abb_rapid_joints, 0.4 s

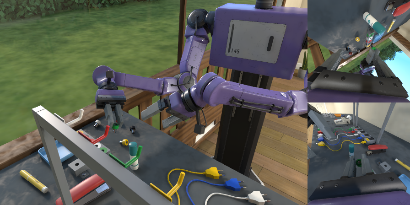R joints 38 -9 -136 86 -4 123 -133, 638 -297 118, 62 70 -36, 78 -57 25, 21. L joints 58 2 122 72 49 67 85, 571 -184 126, 20 -75 -63, 71 -34 62, 94. Torso joints 783. Camera 1092 118 548, -74 -44 -51, -51 86 -1
T_ROB_R: MoveAbsJ [38.3,-8.6,-136.1,85.7,-4.4,122.9,-132.7], vmax, fine, tool0;
T_ROB_R: g_MoveTo 20.6;
T_ROB_L: MoveAbsJ [58.5,1.8,122.1,72.1,49.2,66.8,85.4], vmax, fine, tool0;
T_ROB_L: g_MoveTo 94.0;
Set_torso [782.6];

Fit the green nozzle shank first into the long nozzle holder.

T_ROB_R: MoveAbsJ [48.3,-6.9,-130.6,70.7,-16.1,114.1,-119.4], vmax, fine, tool0;
T_ROB_R: g_MoveTo 0.3;
T_ROB_L: MoveAbsJ [58.4,1.7,122.1,72.0,49.3,66.7,85.3], vmax, fine, tool0;
Set_torso [783.8];
